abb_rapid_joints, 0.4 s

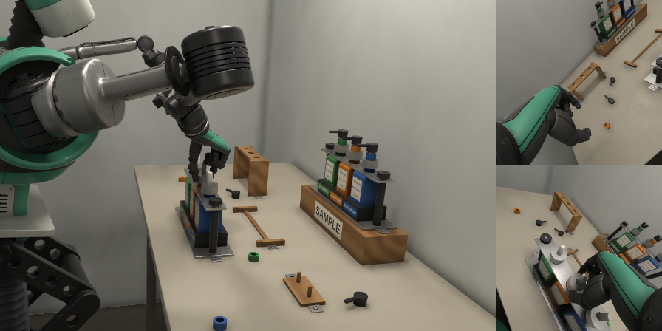R joints 123 39 -116 128 61 -54 86, 431 -12 946, -4 12 -99, 95 31 0, 20, tips 16 23 124, 15 71 126, 6 45 64, -10 43 56, -22 42 51. L joints 123 83 -104 101 100 -64 -7, 515 378 1035, 0 0 -100, -91 42 0, 29, tips 16 -17 125, 15 -77 126, 6 -44 74, -10 -40 66, -21 -39 60. Torso joints 232. Base. Camera -45 -1045 1293, 48 83 -27, 87 -49 6
T_ROB_R: MoveAbsJ [123.2,39.4,-116.4,128.2,61.4,-54.0,85.6], vmax, fine, tool0;
T_ROB_R: g_MoveTo 19.6;
T_ROB_R: Set_thumb [15.6,23.4,124.2];
T_ROB_R: Set_index [15.0,71.3,125.5];
T_ROB_R: Set_middle [6.2,44.6,63.6];
T_ROB_R: Set_ring [-10.0,42.9,56.2];
T_ROB_R: Set_little [-22.0,41.9,51.2];
T_ROB_L: MoveAbsJ [123.0,82.9,-104.0,100.9,99.6,-63.5,-7.4], vmax, fine, tool0;
T_ROB_L: g_MoveTo 28.7;
T_ROB_L: Set_thumb [15.5,-16.6,124.5];
T_ROB_L: Set_index [14.9,-76.9,125.6];
T_ROB_L: Set_middle [6.1,-43.7,74.3];
T_ROB_L: Set_ring [-9.7,-39.9,66.3];
T_ROB_L: Set_little [-21.4,-38.6,59.7];
Set_torso [232.0];
Set_base [0.0,0.0,0.0];

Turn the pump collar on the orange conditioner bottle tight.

T_ROB_R: MoveAbsJ [121.1,20.9,-111.5,121.3,69.6,-87.7,135.6], vmax, fine, tool0;
T_ROB_R: g_MoveTo 4.2;
T_ROB_R: Set_thumb [16.9,36.0,121.3];
T_ROB_R: Set_index [16.1,58.5,122.3];
T_ROB_R: Set_middle [6.2,44.6,62.8];
T_ROB_R: Set_ring [-9.9,42.7,55.9];
T_ROB_R: Set_little [-21.0,41.9,51.2];
T_ROB_L: MoveAbsJ [123.0,82.9,-104.0,100.9,99.6,-63.5,-7.3], vmax, fine, tool0;
T_ROB_L: g_MoveTo 28.6;
T_ROB_L: Set_thumb [15.3,-16.2,124.5];
T_ROB_L: Set_index [15.2,-76.5,125.6];
T_ROB_L: Set_middle [6.1,-43.7,73.9];
T_ROB_L: Set_ring [-9.8,-40.2,65.5];
T_ROB_L: Set_little [-21.0,-39.1,59.3];
Set_base [0.1,-0.1,0.0];
